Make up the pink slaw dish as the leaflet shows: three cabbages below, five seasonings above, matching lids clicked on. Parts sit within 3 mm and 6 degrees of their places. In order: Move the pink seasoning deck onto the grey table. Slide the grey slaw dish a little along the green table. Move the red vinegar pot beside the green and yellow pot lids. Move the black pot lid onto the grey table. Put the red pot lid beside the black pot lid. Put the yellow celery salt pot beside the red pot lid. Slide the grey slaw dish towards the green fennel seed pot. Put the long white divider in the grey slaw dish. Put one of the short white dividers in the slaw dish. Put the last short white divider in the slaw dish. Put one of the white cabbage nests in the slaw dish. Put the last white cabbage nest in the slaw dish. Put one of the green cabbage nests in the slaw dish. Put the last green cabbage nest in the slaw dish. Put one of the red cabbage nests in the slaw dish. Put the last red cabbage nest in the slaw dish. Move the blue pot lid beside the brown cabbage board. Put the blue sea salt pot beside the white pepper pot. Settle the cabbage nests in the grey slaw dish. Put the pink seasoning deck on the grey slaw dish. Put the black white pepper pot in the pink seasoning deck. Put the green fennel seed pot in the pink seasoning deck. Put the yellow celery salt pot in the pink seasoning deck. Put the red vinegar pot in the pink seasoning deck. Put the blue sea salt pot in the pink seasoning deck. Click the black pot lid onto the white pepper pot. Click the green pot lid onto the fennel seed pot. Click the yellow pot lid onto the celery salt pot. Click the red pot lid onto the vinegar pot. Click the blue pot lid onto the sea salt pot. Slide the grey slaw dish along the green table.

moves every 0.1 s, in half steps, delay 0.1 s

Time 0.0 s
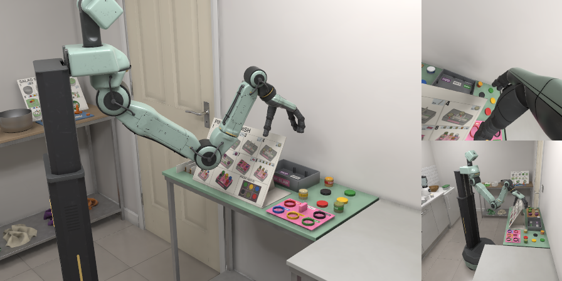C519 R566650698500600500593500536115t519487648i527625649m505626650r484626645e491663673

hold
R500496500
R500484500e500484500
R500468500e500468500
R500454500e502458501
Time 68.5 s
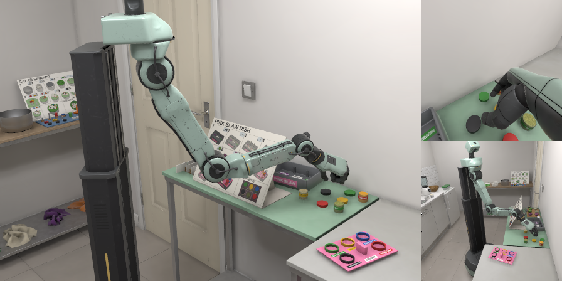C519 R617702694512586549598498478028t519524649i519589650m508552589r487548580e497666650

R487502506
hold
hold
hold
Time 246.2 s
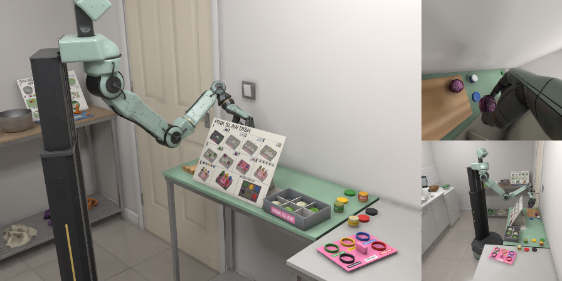C519 R534683781496594466596494474027t519525649i520587650m508553580r487550572e449669753

R540422435498484499500
R544430428498488499500
R547436425498492499500
R548440423500494500500
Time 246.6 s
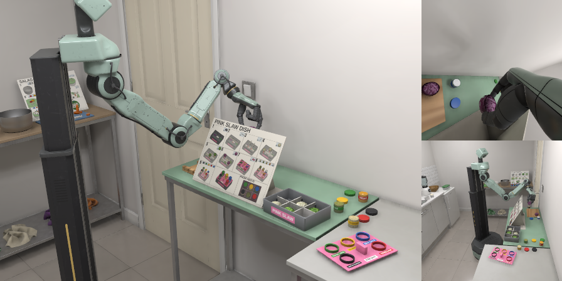C519 R542666766501594465599494486027t519525649i519587650m508553580r487550571e456667748

R548444421500496500500
R548446417
R545450413
R541452412499498497500
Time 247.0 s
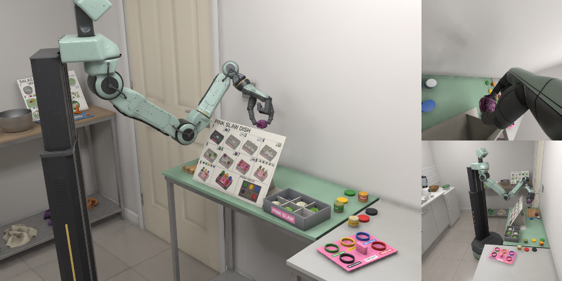C519 R553654747501594465599494488026t519525649i519587650m508553580r487550571e466662741

R538456409
R532460405
R529464402
R526470399
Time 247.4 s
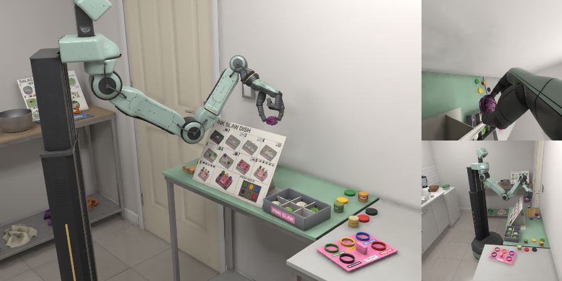C519 R561644726502593464599493489026t519525649i519587650m508553580r487550571e474657730

R519478395
R513490393500502500500
R507504393
R504516394501502503500
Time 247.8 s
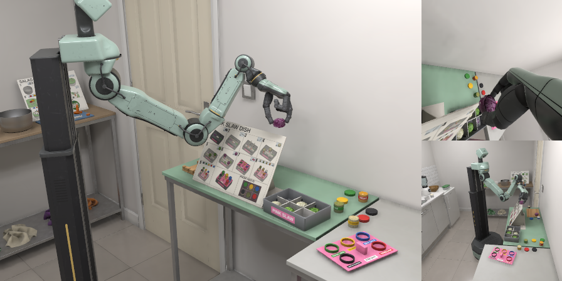C519 R565641703502593464599494488026t519525649i519587650m508553580r487550571e480654717

R505534399501504503500
R507550406
R512564416500502500500
R516572423
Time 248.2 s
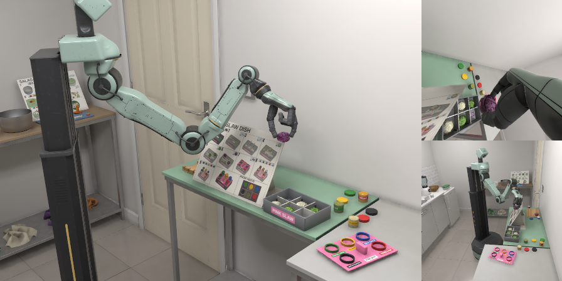C519 R566650681500594465599495486026t519525649i519587650m508553580r487550571e478658703

R519580428499500502500
R521584433
R524586438
R525586441
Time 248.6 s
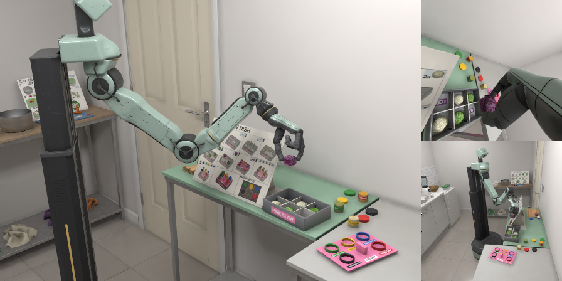C519 R570668665498594465599497486026t519525648i519587650m508553580r487550571e473664694

R525588443501498498500
R525586441
R525586443500498500500
R523584447500496500500
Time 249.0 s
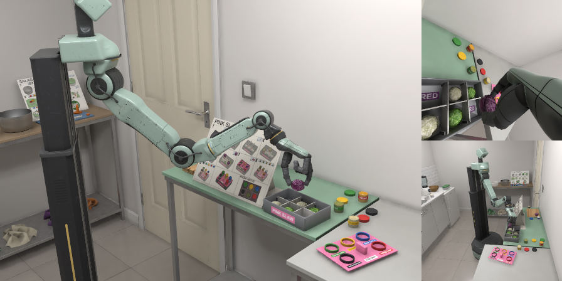C519 R576687651498594466599498487026t519525648i519587650m508553580r487550571e469666688

R520564458
R514542471
R508520488
hold
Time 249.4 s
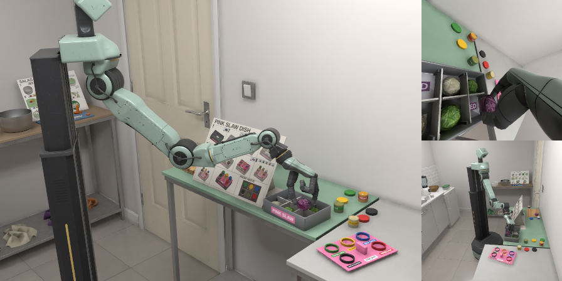C519 R579701642497594466599498488026t519525648i519587650m508553580r487550571e469665683

hold
hold
hold
R500500500
hold
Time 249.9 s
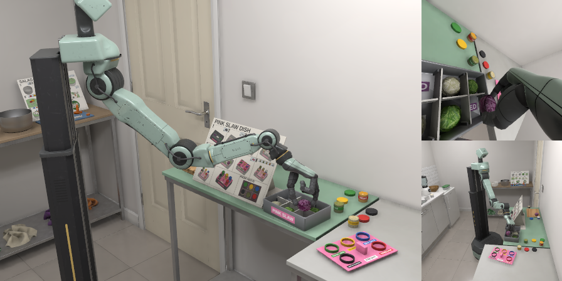C519 R579701643498594466599498488026t519525648i519587650m508553580r487550571e469666684

hold
R501512498
R501524498500498500500
R501530498
R501528498
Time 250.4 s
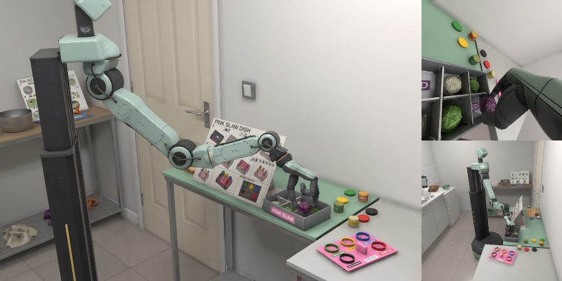C519 R579703642498594466599498489026t519525648i519587650m508553580r487550571e469666683

R500524500
R500518500
R497512501
hold
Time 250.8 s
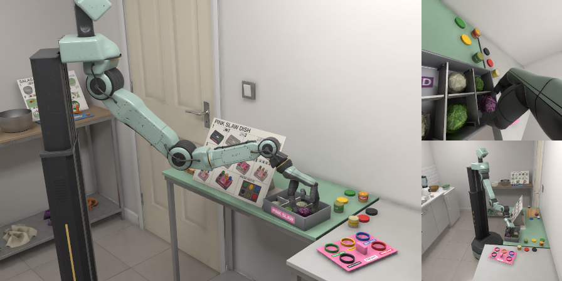C519 R580709642499594466599498489026t519525648i519587650m508553580r487550571e468667683

hold
hold
R500502500t500504500i501496500
Rt500501500i500499500
